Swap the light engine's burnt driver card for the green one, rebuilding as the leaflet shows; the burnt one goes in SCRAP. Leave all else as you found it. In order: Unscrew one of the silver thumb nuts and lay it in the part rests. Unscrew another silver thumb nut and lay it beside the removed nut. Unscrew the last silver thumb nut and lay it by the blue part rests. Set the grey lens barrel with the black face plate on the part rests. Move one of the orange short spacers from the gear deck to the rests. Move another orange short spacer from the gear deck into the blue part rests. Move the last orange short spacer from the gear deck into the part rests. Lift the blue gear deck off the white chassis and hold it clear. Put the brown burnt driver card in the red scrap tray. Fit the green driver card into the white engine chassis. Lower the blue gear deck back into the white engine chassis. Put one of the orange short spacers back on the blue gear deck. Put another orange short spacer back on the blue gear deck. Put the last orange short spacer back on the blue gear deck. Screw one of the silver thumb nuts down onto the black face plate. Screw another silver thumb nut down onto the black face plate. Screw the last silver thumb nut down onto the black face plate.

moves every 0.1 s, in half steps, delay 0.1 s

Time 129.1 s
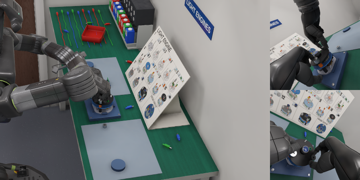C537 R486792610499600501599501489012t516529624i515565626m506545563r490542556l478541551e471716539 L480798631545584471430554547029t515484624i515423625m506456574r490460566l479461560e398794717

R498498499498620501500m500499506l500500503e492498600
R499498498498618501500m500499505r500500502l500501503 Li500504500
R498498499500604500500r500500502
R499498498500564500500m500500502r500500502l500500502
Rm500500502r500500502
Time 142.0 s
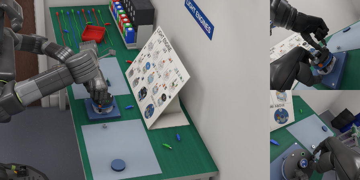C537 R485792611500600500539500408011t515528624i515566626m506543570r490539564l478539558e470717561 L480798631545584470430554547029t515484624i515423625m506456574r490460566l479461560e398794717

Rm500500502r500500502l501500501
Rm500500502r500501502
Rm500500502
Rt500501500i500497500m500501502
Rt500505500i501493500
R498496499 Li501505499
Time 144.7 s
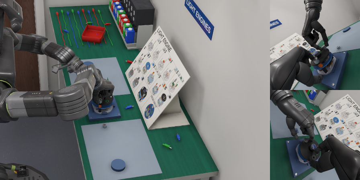C537 R485792611501600501555499584005t516532624i516560626m507545562r490543556l478542551e467719514 L480798631545584471430554547029t515484624i515423626m506456574r490460566l479461560e398794717

Rt499504499i500494498m500499502r500500501l500500501
R499498498m500499503r500499502l501499502 Li501504500
R499496498m500499503r500499503
R499494498m500500502l501499502
R499494498
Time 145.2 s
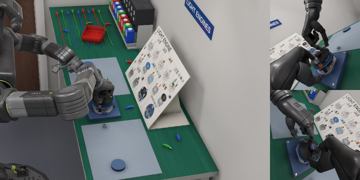C537 R485792611500600501555499583006t515531624i515560626m507544565r490542558l479541553e467719514 L480798631545584471430554547029t515484624i515423626m506456574r490460566l479461560e398794717

R499494498500498500500
hold
hold
Li500504499
hold
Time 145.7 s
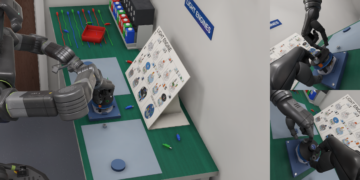C537 R485791611500600501554499584006t515531624i516560626m507544566r490542559l479540554e466719514 L480798631545584471430554547029t515484624i515423626m506456574r490460566l479461560e398794717

hold
R498498499
hold
hold
R498486499
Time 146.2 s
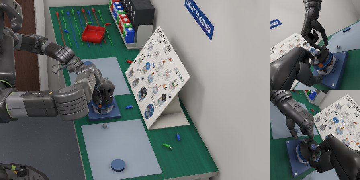C537 R485791611500600501554499584006t515531624i515560626m507544566r490542559l479540554e466719514 L480798630545584471430554547029t515484624i515423625m506456574r490460566l479461560e398794717

R496474495500502500500
R493468473500508500500 Li501504500
R486476450500514500500
R482506428500520500500e468506438
R480540419500524500500e472524437
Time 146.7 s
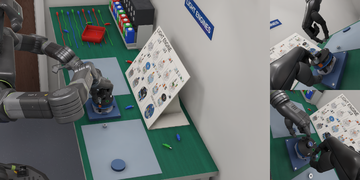C537 R484786604501600501560499580006t514531624i516560626m507544566r490542559l479540554e463718509 L480798631545584471430554547029t515484624i515423625m506456574r490460566l479461560e398794717

R481572422500524500500e482544443
R484584434500522500500e492556457
R487584452500518500500t501506499m500500501e501556473 Li500504500
R491568469500516500500e507558481
R494548487e508548492
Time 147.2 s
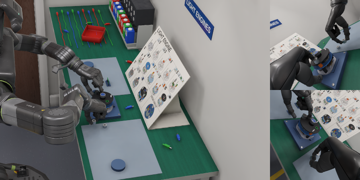C537 R480804588501600501574499568006t514531624i516560626m507544566r490542559l479540554e459728496 L480798630545584471430554547029t515484624i515424625m506456574r490460566l479461560e398794717

R497528497e507534496
R500512500
hold
hold
Rt501506498i501495499
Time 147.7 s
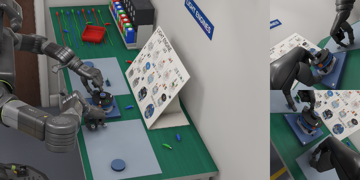C537 R480809587501600501575499566006t515531625i516560626m507544567r490542559l479540554e460735495 L480798630545584471430554547029t515484624i515423625m506456574r490460566l479461560e398794717

hold
Rt500503499i500497499 L498496501t500494500i500501500
Rt500500501i500499500 L498480501t500489500
Rt500499501i500501500 L497464511t500493499i501508499m500500499r500500499l500500499
Rt500499500i500502500 L490450532t500494499i501510499m500500498r500500498
Rt500498499i500502499 L487454537502494506500t500495499i501511499m500500498l500500498
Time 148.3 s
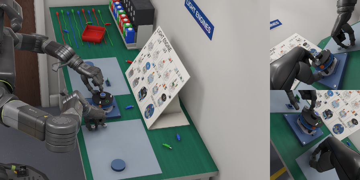C537 R480809587501600501575499566007t515530625i516560626m507544567r490542559l479540554e460735495 L480795631544585471429553547020t515475624i515425625m506456574r490460566l478461559e399792718

Rt500497500i500503500 L493464519507486517500t500499501i500501501m500500501r500500501l501500501
R498490499t500496500i499504500 L500478494509480525500t500499501i499501501
R499474498t500499500m500500502r500498503l500499502 L505486480510478528500t502479493i503521493m499500500r500499500l501500500
R500462500505498496500l500498503 L506490476510476528500t500499500i499502500m500500501r500500501l500500501
R499460502512490490500r500498504 L504490476512476528500i499496501e587472455
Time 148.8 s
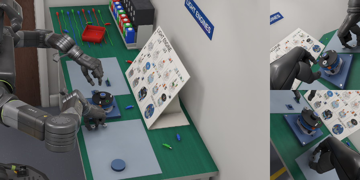C537 R480808587500600501575499566013t515527625i515565626m507544567r490542560l479540554e460734495 L479788634534592480418540540006t515468623i516438624m506456574r490459566l479461559e408786717

R502464508519484484500m499500502r500499503l501499502 L504490476512476528500t499511503l500500501
R507466517522480481500r500500502l501500502 L506492476512476528500
R513468525524480481500m500500502r500500502 L506492476512478528500
R516472527524480481500m500500502 L506492478512478528500
R516472529526480480500m500500502r500500502l500500501 L505492480509480525500
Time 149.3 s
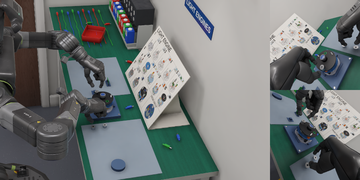C537 R482799590511598516565480573013t515527625i515566626m506544570r490540564l479538558e455737488 L480787629514599494404515524011t515472624i515435625m506456575r490460566l479461560e428779705

R514470529526478480500m500500502 L502494485507484519500
R514472527524478481500m500500502l500501501 L498496492505492511500
R516472527524480481500m500500502 L498496499
R513476523520484484500m500500502
R509482518516488489500
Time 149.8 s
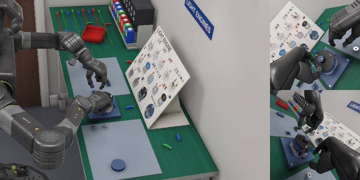C537 R487792598522589539546455577013t515527625i515566626m506544573r490540566l479539559e452743485 L480786626500600500401500514012t515472624i515434625m506456575r490460567l479461560e436774696

R503488512510492493500
hold
hold
hold
hold
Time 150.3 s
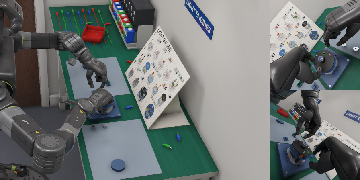C537 R488789601524585548539447575013t515527625i515566626m506544574r490540566l479539559e452746484 L480786626500600500401500514012t515472624i515434625m506456575r490460567l479461560e436774696

hold
R499498502 L499498502
R497498503 L499498504
hold
R497498503
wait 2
R496504509t500495500i500505500 L497508503500498500500
R494510516t500490500i500510500 L497516503
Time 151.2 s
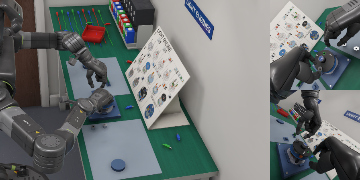C537 R488790601524585548539447575013t515527625i515566626m506544574r490540566l479539559e452746485 L480786626500600500401500514012t515472624i515434625m506456575r490460567l479461560e436774697

R493514521t500490500i500510500 L499524502
R492512523 L499522502
R492512523 L499522502
R491514521e517510518 L496518501
R495514512 L498510501
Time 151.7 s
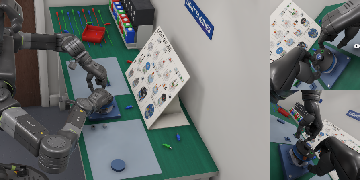C537 R487793606524585548539447575028t515517625i515577626m506544574r490540566l479539559e456750488 L480791626500600500401500513012t515472624i515434625m506456575r490460567l479461560e434777698

R497514505
R498514501
R498514501
R498514501
R499514502
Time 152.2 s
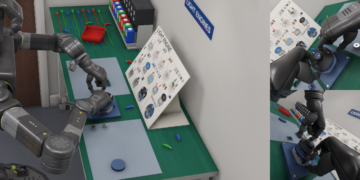C537 R487797607524585548539447575029t515517625i515577626m506544574r490540566l479539559e458753489 L480793626500600500401500513012t515472624i515434625m506456575r490460567l479461560e433778698

hold
hold
R498504501498500501500 L499500502
Ri501498500
hold
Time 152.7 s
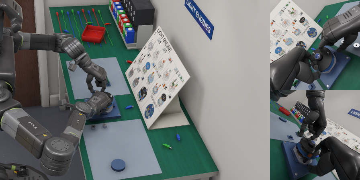C537 R487798607524584548538446575030t515517625i515578626m506544574r490540566l479539559e458754489 L480793626500600500401500513012t515472624i515434625m506456575r490460567l479461560e433778698

Ri501497500 Lt500495500i500505500
hold
Ri501496500 Li500505500
L499498502t500496500i500501500
Ri500495500 Lt500497499i501506498m500500499r500500499l500500499
R499504502i500495499 Lt501489497i502513496m500500497r500500497l500500497
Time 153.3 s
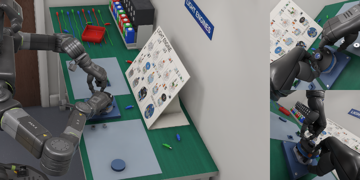C537 R487798607524584548538446575030t515516625i515579626m506544574r490540566l479539559e458754489 L480793626500600500401500513006t515468625i515438626m506456574r490460566l479461560e433778698

L499498502500498500500t501482494i503519493l501500497
Ri501495499 Lt501481493i503519492m500500497r500500497
Ri501495500 L498498501500476500500t501481493i503520493m500500497r500500497l501499497e512486492
L498498499500438500500m500500497r500500497e533448478
Ri501494500 L498498499500406500500m500500497r500500497l500500498e550412463
L498498501500394500500m500500497r500500497l500500498e553390450
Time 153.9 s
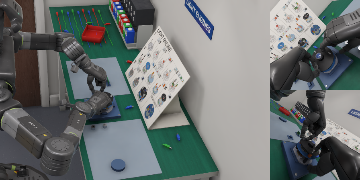C537 R487798607525584548538446575030t515516625i515578625m506544574r490540566l479539559e458754489 L480793626499600500400499494003t514466624i515440625m507456570r490460561l479460555e436774696

L498498501500390500500e548366441
L499498502500390500500t505482493m500500497r500499497l500499498e537354432
Ri501493500 L499498502500388500500e525366425
L497498503500390500500m500500497l500499498e515396419
L496498501500390500500t505481493r499499499e507416421
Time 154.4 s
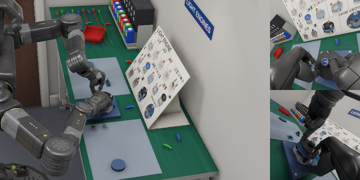C537 R487798607524584548538446575030t515516625i515578625m506544574r490540566l479539559e458754489 L481793626500600500444500417004t513467624i516440625m507456566r490459558l479460552e446743681

L496498501500392500500e501426423
L498498501500412500500i503518493m500499498r499499499l500499499e497442438
Ri500493499 L498498501498454501500
L498498501498486501500
hold
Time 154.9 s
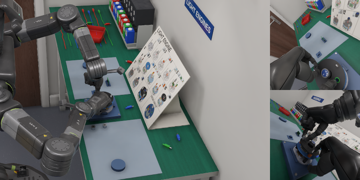C537 R487798607525584548538446575029t515516625i515578626m506544574r490540566l479539559e458755490 L481793627500600501518501402004t514467624i516440625m507455563r490458556l478458551e447727666

hold
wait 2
Lt502490497i501510497
Ri501493500 L498498501500508500500t500501500i500501500
L498498501500544500500i500499500e490474507
L498498501500582500500t500501500i500499500
